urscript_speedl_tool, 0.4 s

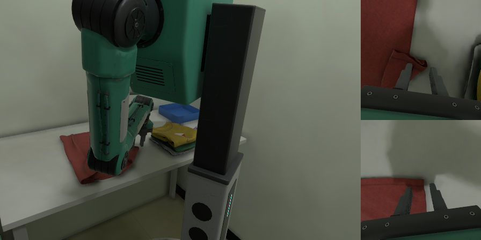R -328 571 1213, -6 100 3, 75 2 66, 36. L -150 567 1027, -12 99 11, 81 3 58, 36. Base. Camera 603, 3 38 92, 100 -9 0

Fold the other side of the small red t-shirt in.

speedl(in_tool([-0.001, 0.004, 0.004, 0.00, 0.00, 0.00]), a=5) # right
rq_move(172) # right
speedl(in_tool([-0.001, 0.002, 0.003, 0.00, 0.00, 0.00]), a=5) # left
rq_move(172) # left
set_base([0.000, 0.000, 0.000])
